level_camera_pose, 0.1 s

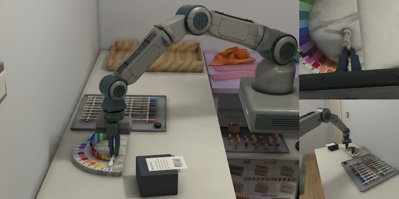R -113 771 1456, -1 100 0, 99 1 -11, 7. Base. Camera 806, 0 37 93, 100 0 0
R472693614499600500599501489007 B500500500

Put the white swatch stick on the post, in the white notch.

R472693614499600500599501489022
